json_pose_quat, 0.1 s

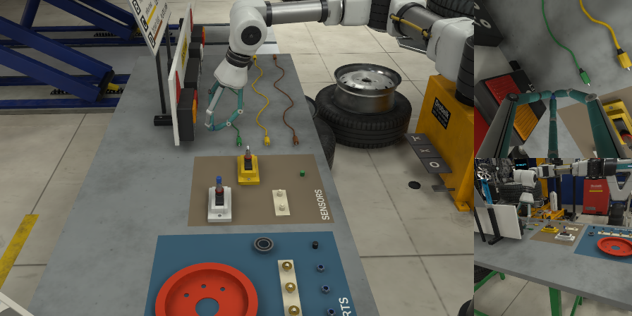R 547 -547 59, 32 -10 -94, -42 87 -24, 7, tips 0 -9 199, 9 5 199, -9 5 199. Base. Camera 526 481 652, -3 -83 -56, -100 5 -1
{"arm": {"position": [0.547, -0.547, 0.059], "rotation": [0.145, -0.235, 0.957, -0.090], "gripper": 0.007, "thumb": [0.000, -0.009, 0.199], "index": [0.009, 0.005, 0.199], "middle": [-0.009, 0.005, 0.199]}, "base": [0.000, 0.000, 0.000]}

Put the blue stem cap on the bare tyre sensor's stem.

{"arm": {"position": [0.525, -0.523, 0.095], "rotation": [0.150, -0.295, 0.940, -0.081], "gripper": 0.000, "thumb": [0.000, -0.005, 0.197], "index": [0.002, 0.001, 0.197], "middle": [-0.002, 0.002, 0.197]}}
